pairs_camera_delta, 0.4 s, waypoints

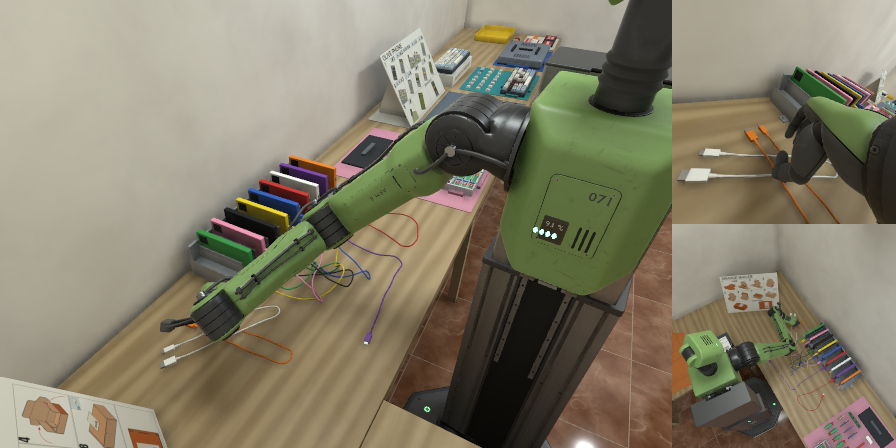R -268 204 926, -21 66 72, -13 -75 65, 13, tips 17 27 107, 17 67 108, 6 43 74, -10 40 66. Base. Camera 789, -2 -78 -63

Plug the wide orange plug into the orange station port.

position x=-23 y=+6 z=+20 rotation rx=-3.0 ry=+11.3 rz=+20.8 grip=-1 thumb thumb_x=+0 thumb_y=+1 thumb_z=-1 index index_x=+0 index_y=-1 index_z=-1 middle middle_x=+0 middle_y=+0 middle_z=-1 ring ring_x=+0 ring_y=+1 ring_z=-1 | base forward=+0 left=+0 turn_left=+0.0
